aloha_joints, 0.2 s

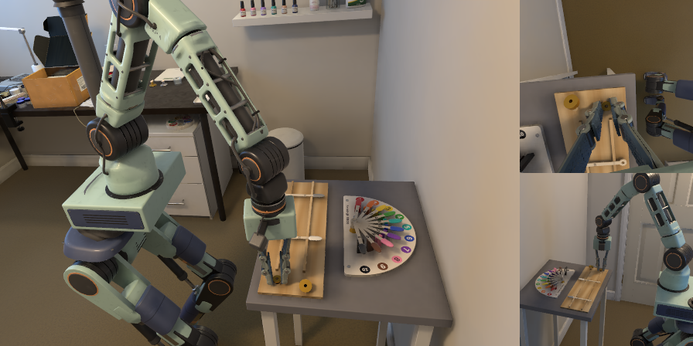R joints 21 28 -7 113 6 38 48, 428 -199 35, 0 0 -100, -98 -17 0, 17. Torso joints 294. Base. Camera 549 -745 648, -20 82 -54, 98 17 -10
[0.361, 0.497, -0.127, 1.980, 0.104, 0.669, 0.842, 0.12, 0.294, 0.000, 0.000, 0.000]

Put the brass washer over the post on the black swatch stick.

[0.354, 0.469, -0.133, 1.974, 0.098, 0.703, 0.849, 0.00, 0.294, 0.000, 0.000, 0.000]
